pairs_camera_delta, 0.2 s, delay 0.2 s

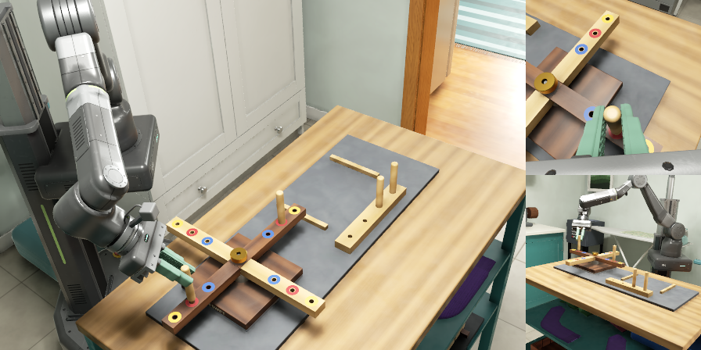R -140 182 1151, 73 55 39, -7 63 -77, 15. Camera 1013, -8 -77 -63

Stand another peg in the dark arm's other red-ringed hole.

position x=+1 y=+8 z=+5 grip=-1
